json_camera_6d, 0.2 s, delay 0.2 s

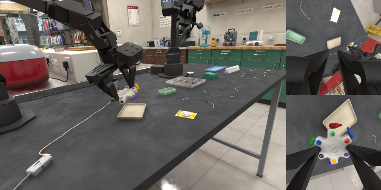R -54 -8 494, 33 80 50, 61 -58 54, 56. L 131 -194 622, -39 92 -7, -23 -17 -96, 18. Camera 255, -6 -95 -32
{"right": {"position": [-0.054, -0.008, 0.494], "rotation": [-0.724, -0.127, 0.678, 0.607, -0.582, 0.540], "gripper": 0.056}, "left": {"position": [0.131, -0.194, 0.622], "rotation": [0.892, 0.356, -0.279, -0.233, -0.168, -0.958], "gripper": 0.018}}

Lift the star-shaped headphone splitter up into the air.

{"right": {"position": [-0.040, -0.039, 0.538], "rotation": [-0.878, 0.243, 0.412, 0.148, -0.682, 0.716], "gripper": 0.045}, "left": {"position": [0.087, -0.194, 0.611], "rotation": [0.723, 0.319, -0.613, -0.517, -0.339, -0.786], "gripper": 0.018}}
